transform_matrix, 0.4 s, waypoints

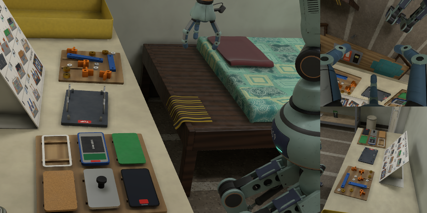R 308 -226 156, 0 1 -100, 7 100 1, 105, tips 0 -64 147, 51 29 147, -51 30 147. Base. Camera 840 1492 837, -21 -86 -47, -98 18 11
matrix: -0.997 0.073 -0.002 0.308 0.073 0.997 0.008 -0.226 0.002 0.008 -1.000 0.156; gripper: 0.105; thumb: 0.000 -0.064 0.147; index: 0.051 0.029 0.147; middle: -0.051 0.030 0.147
base: 0.000 0.000 0.000

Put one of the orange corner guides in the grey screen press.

matrix: -0.994 0.108 -0.001 0.308 0.108 0.994 -0.004 -0.252 0.001 -0.004 -1.000 0.117; gripper: 0.073; thumb: 0.000 -0.050 0.146; index: 0.035 0.020 0.147; middle: -0.035 0.020 0.147
